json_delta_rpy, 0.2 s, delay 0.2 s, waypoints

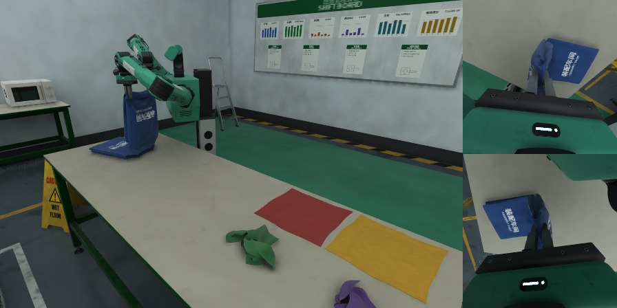R 270 142 1191, -1 0 -100, -75 66 0, 9. L 400 290 1193, 0 0 -100, 75 -66 -1, 10. Base. Camera 382 1953 1459, -32 -87 -37, -94 35 0

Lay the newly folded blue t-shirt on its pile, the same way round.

{"right": {"position": {"x": 5.9, "y": -12.8, "z": -30.0}, "rotation": {"roll": 0.0, "pitch": 0.0, "yaw": -0.2}, "grip": 0.05}, "left": {"position": {"x": 5.9, "y": -12.8, "z": -30.0}, "rotation": {"roll": -0.1, "pitch": 0.0, "yaw": 0.0}, "grip": 0.05}, "base": {"forward": 0.0, "left": -0.5, "turn_left": 0.0}}
